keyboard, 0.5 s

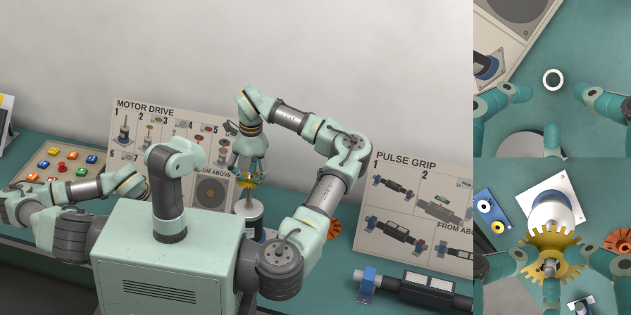R 29 1203 1440, -1 100 0, 97 1 23, 28, tips 0 -23 145, 19 11 145, -19 10 145. L -212 1376 1488, 35 84 41, 73 3 -68, 44, tips 0 30 147, 26 -15 147, -26 -15 147. Base. Camera 2258, 0 62 78, 100 1 0

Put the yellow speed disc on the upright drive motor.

R> a1 f57 x15
